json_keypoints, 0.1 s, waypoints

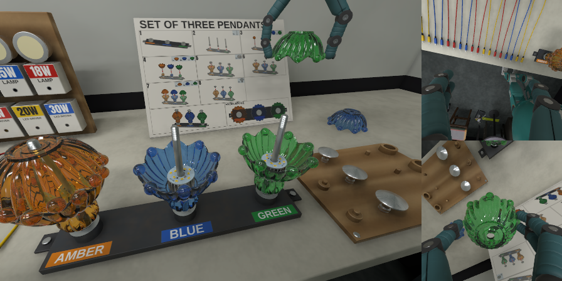R 501 -298 209, 0 -1 -100, 57 82 -1, 91, tips 0 -59 145, 12 49 147, -12 50 147. L 335 372 292, 0 0 -100, 7 -100 0, 126, tips 0 75 145, 12 -74 147, -12 -74 147. Base. Head -18 32. Camera 193 -28 242, 80 -26 -53, -31 -95 0
{"right": {"points": [501.6, -297.1, 328.7, 469.8, -343.9, 209.2, 533.2, -252.7, 208.2], "thumb": [0.0, -58.7, 145.4], "index": [11.5, 49.3, 146.9], "middle": [-11.5, 49.6, 146.8]}, "left": {"points": [335.6, 371.8, 412.2, 340.4, 298.8, 292.3, 330.2, 444.5, 292.1], "thumb": [0.0, 75.1, 145.4], "index": [11.5, -74.1, 146.5], "middle": [-11.5, -74.1, 146.5]}, "base": [0.0, 0.0, 0.000], "head": [-0.312, 0.563]}

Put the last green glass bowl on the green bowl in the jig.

{"right": {"points": [444.8, -249.6, 320.7, 432.4, -296.3, 200.8, 455.7, -202.9, 200.6], "thumb": [0.0, -44.2, 146.7], "index": [11.5, 36.2, 146.7], "middle": [-11.5, 39.1, 146.0]}, "left": {"points": [334.5, 371.8, 412.3, 339.7, 298.8, 292.4, 330.2, 444.6, 292.3]}, "base": [0.0, 0.2, 0.000], "head": [-0.306, 0.559]}
